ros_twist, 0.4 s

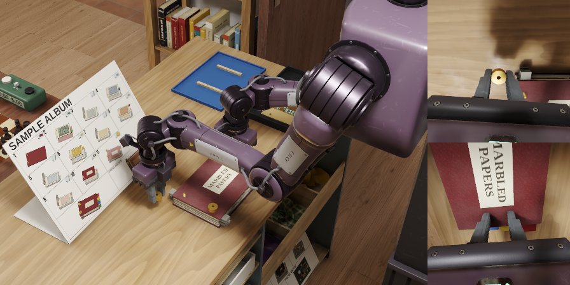R 434 -35 50, 0 0 -100, 100 0 0, 30. L 527 193 59, 0 0 -100, -8 -100 0, 23. Base. Camera -229 1032 1204, 43 -62 -65, -83 -56 0

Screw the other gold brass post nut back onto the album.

right_twist: {linear: {x: 0.000, y: 0.000, z: 0.000}, angular: {x: 0.00, y: 0.00, z: 0.00}}
right_gripper: {position: 0.030}
left_twist: {linear: {x: -0.098, y: -0.102, z: 0.104}, angular: {x: 0.01, y: 0.00, z: 0.31}}
left_gripper: {position: 0.000}
cmd_vel: {linear: {x: 0.000, y: 0.000}, angular: {z: 0.000}}
